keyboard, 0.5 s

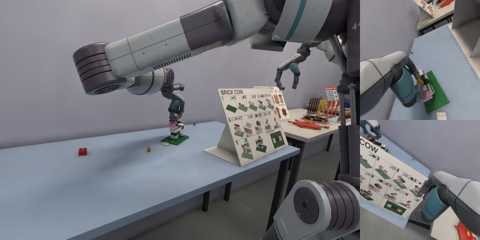R 582 56 1186, 15 98 -16, -64 22 74, 45, tips 21 26 153, 30 90 155, 5 91 154. L 4 276 1124, 2 100 2, -45 3 -89, 3, tips 25 -40 132, 27 -70 134, 8 -56 78. Base. Camera 394, 2 24 97, 100 -9 0

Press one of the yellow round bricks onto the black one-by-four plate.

L> f4 s1 x3 thumb 0 -6 -3 index 1 6 -3
